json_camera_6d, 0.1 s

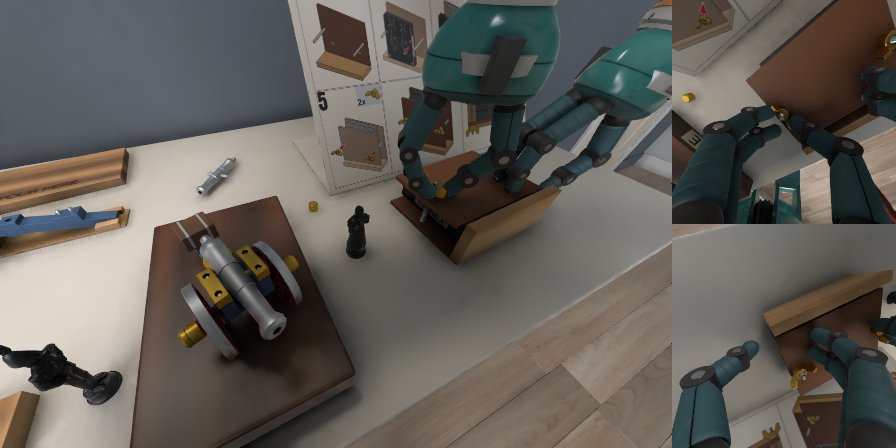R 246 -55 300, -30 70 64, -94 -9 -34, 56, tips 0 -37 145, 12 37 147, -12 36 147. L 114 -46 265, -1 70 71, 98 16 -14, 11, tips 0 14 145, 12 -17 147, -12 -10 145. Base. Head 15 45. Camera 226, 0 -71 -71
{"right": {"position": [0.246, -0.055, 0.300], "rotation": [0.182, 0.704, -0.687, -0.936, -0.090, -0.340], "gripper": 0.056, "thumb": [0.000, -0.037, 0.145], "index": [0.012, 0.037, 0.147], "middle": [-0.012, 0.036, 0.147]}, "left": {"position": [0.114, -0.046, 0.265], "rotation": [0.211, -0.695, 0.687, 0.977, 0.156, -0.143], "gripper": 0.011, "thumb": [0.000, 0.014, 0.145], "index": [0.012, -0.017, 0.147], "middle": [-0.012, -0.010, 0.145]}, "base": [0.000, 0.000, 0.000], "head": [0.263, 0.787]}

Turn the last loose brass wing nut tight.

{"right": {"position": [0.247, -0.041, 0.311], "rotation": [0.178, 0.695, -0.697, -0.949, -0.064, -0.307], "gripper": 0.041, "thumb": [0.000, -0.037, 0.145], "index": [0.012, 0.027, 0.147], "middle": [-0.012, 0.032, 0.148]}, "left": {"position": [0.113, -0.046, 0.266], "rotation": [0.422, -0.643, 0.639, 0.907, 0.303, -0.293], "gripper": 0.000, "thumb": [0.000, 0.011, 0.143], "index": [0.012, -0.011, 0.145], "middle": [-0.012, -0.011, 0.145]}, "base": [0.000, 0.000, 0.000], "head": [0.265, 0.785]}
